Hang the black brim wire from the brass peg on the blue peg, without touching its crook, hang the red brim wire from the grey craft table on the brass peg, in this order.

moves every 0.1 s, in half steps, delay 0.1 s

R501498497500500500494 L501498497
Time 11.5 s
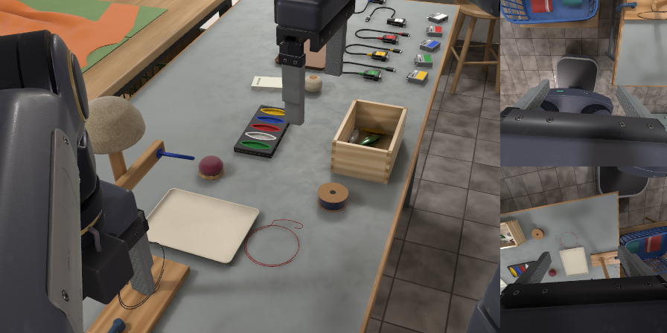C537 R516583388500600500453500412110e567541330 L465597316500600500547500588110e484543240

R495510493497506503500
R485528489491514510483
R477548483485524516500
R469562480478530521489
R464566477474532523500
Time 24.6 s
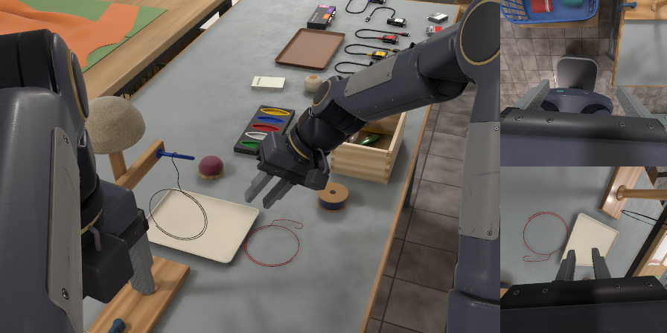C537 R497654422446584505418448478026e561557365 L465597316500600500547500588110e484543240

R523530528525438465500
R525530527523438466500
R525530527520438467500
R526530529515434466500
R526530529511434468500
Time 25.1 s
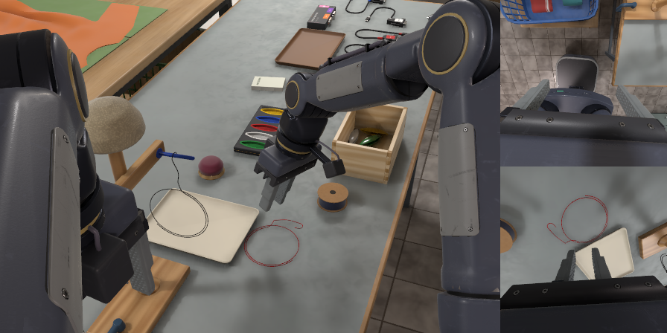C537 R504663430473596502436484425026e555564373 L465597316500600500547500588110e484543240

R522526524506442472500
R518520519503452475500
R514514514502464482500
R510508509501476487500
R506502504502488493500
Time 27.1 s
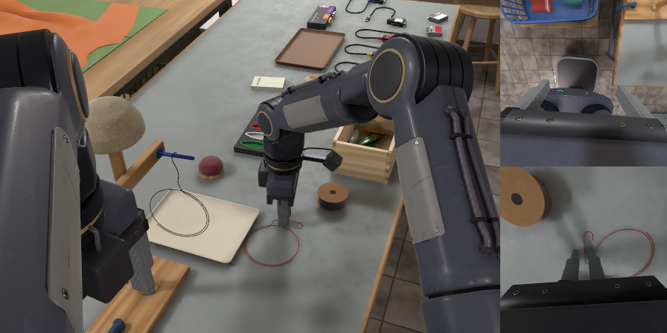C537 R509680438500600500481500402014e545577384 L465597316500600500547500588110e484543240

R501498497
R501498497500500500486
hold
hold
hold
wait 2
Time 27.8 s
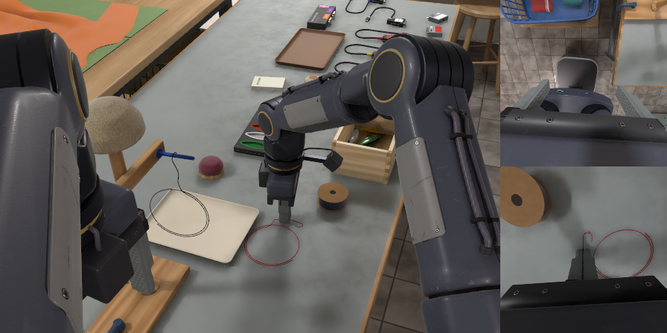C537 R510680438500600500481500402000e545577384 L465597316500600500547500588110e484543240

hold
hold
R504472494
R508444488
R511422485
R511412479499504503500
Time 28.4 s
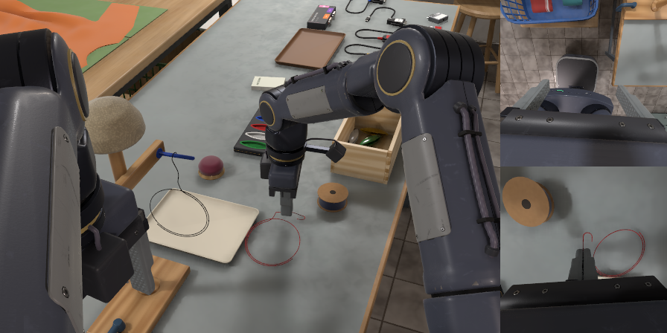C537 R511673436500600500481500402000e547573381 L465597316500600500547500588110e484543240

R499414462495518508500
R486420441490532514500
R470438421484546521500
R460454410478556526500
R453466404471562526500
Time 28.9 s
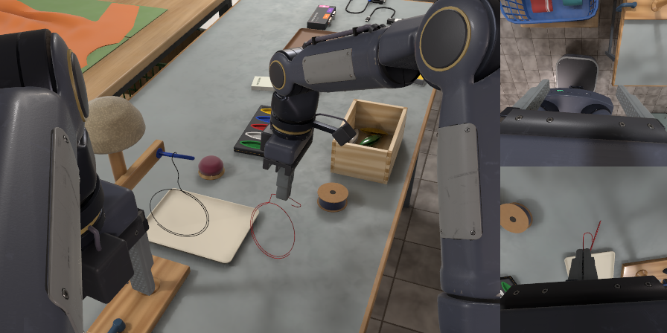C537 R508654425489599495460491409000e553560369 L465597316500600500547500588110e484543240

R451476405467562525500
R449480406462562525500
R450482408460562524500
R452482413458560520500
R454482423456558519500
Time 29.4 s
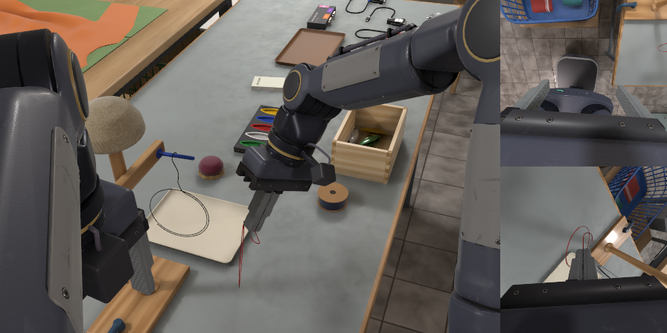C537 R493647397456587479423451460000e559552358 L465597316500600500547500588110e484543240

R455480432454558520500
R459478436454558520500
R462476444454556520500
R463474452453554522500
R466474461455552523500
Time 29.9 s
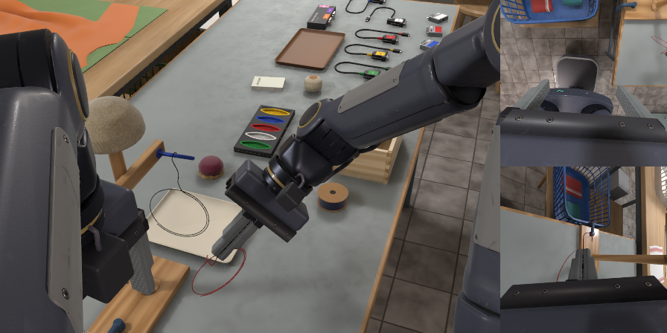C537 R482641380429566477430435528000e562548352 L465597316500600500547500588110e484543240

R471474468459548522500
R474472476462546523500
R474472482462544525500
R476472488465544526500
R479472489467542525500
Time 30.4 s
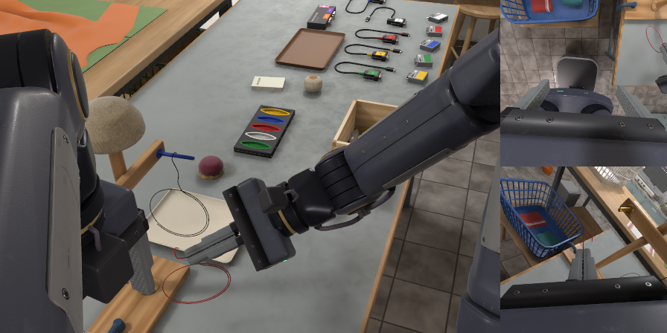C537 R474634373410542492467444576000e563547348 L465597316500600500547500588110e484543240

R481472490469540527500
R482472492470538528500
R483472494473536530500
R485474495475534531500
R489478493478528527500e488518537
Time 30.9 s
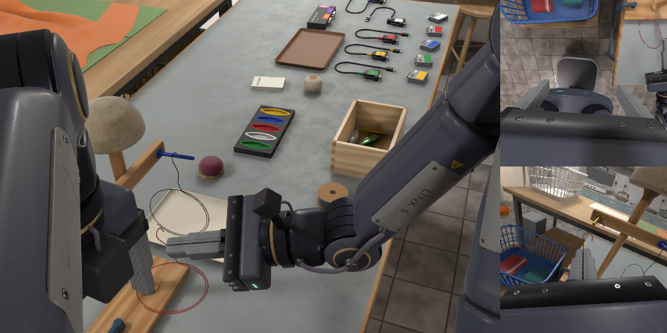C537 R468627371403519517510465593000e562548350 L465597316500600500547500588110e484543241

R492482495483522523500
R495486498487518518500
R494488496492512512500
hold
hold
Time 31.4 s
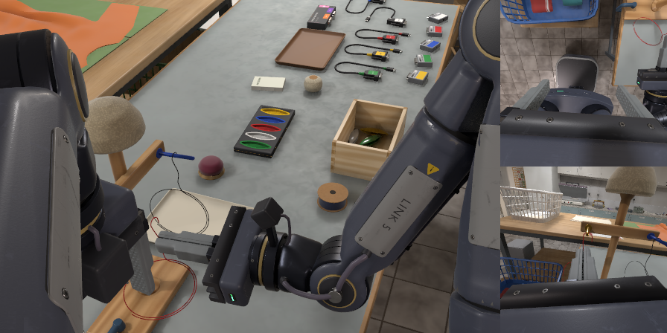C537 R466624371405506532530480593000e559551358 L465597316500600500547500588110e484543240

R502498499501500502500
hold
hold
hold
hold
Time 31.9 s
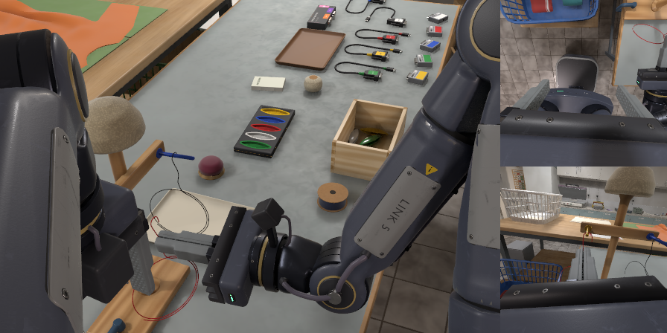C537 R466624371405505532531481593000e558552358 L465597316500600500547500588110e484543240

hold
hold
R487500500
R472502506
R467502510
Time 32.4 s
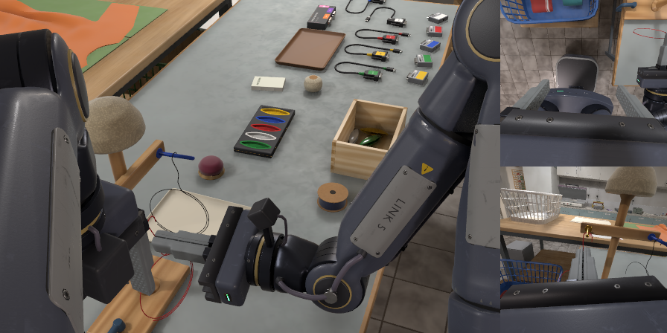C537 R465624371405505532531481593000e558552359 L465597316500600500547500588110e484543240

R467502510
R469502509
R471502509
R481504507
R492508501
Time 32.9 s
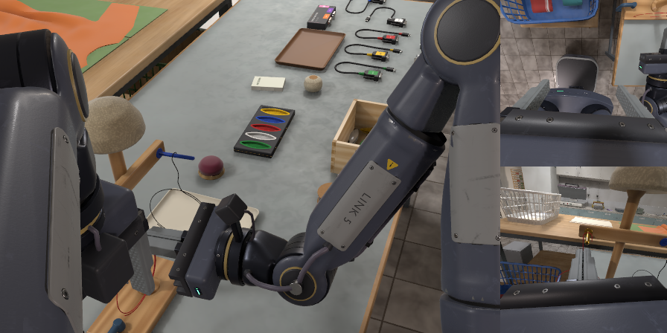C537 R455625375405505532531481593000e553556365 L465597316500600500547500588110e484543240

hold
R501500497
hold
hold
hold
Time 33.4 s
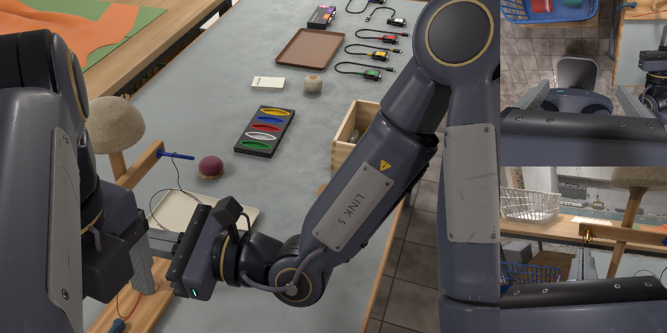C537 R455626375405505532531481593000e551557366 L465597316500600500547500588110e484543240

hold
hold
R501500497500500500526
hold
hold
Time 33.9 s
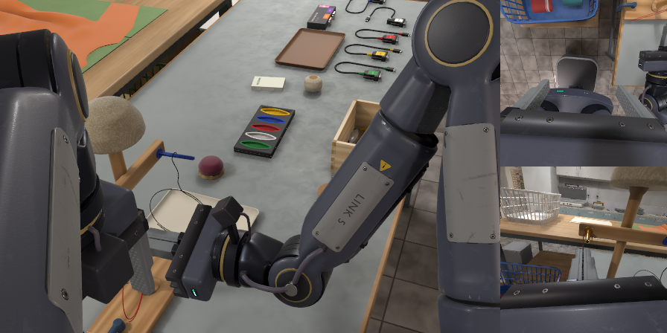C537 R455626375405505532531481593000e551557366 L465597316500600500547500588110e484543240

hold
hold
hold
hold
hold
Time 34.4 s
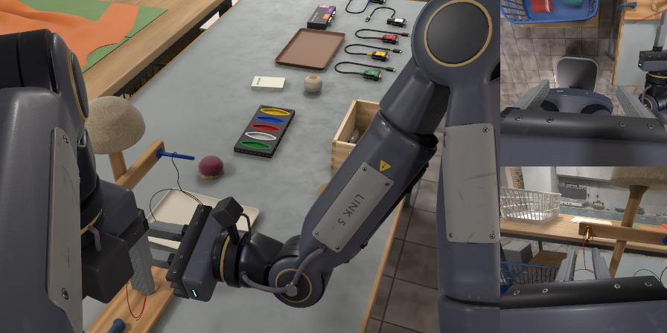C537 R455627375405505532531481593026e551558366 L465597316500600500547500588110e484543240

R505498496
R524498489499500498500
R545498483499500496500
R560500477496500489500
R565504475494500479500
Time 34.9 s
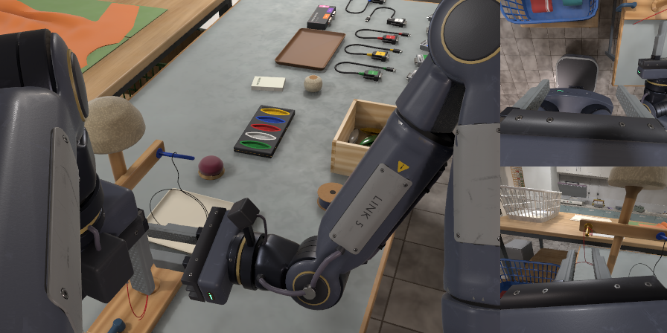C537 R461627373406508532530481593026e554555363 L465597316500600500547500588110e484543240

R558504478493500475500
R544506481491500476500
R534506487492500479500
R524502491497500486500
R513500495499500492500
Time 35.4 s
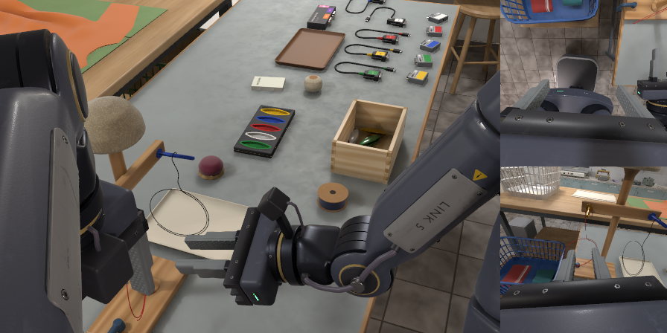C537 R474628369409529531527482595026e565544341 L465597316500600500547500588110e484543241

hold
hold
hold
hold
hold
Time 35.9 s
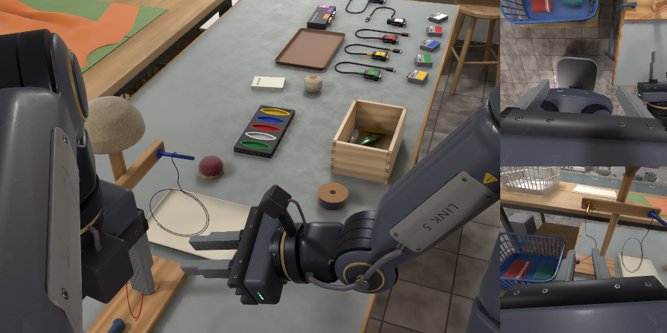C537 R475628369410531531526481595026e567543337 L465597316500600500547500588110e484543241

hold
hold
hold
hold
hold
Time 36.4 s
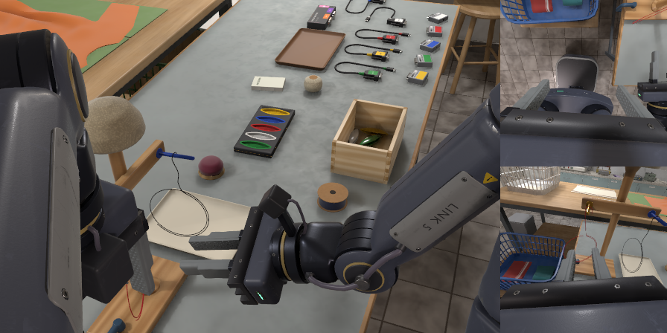C537 R475628369410531531526481595026e567543337 L465597316500600500547500588110e484543241

done
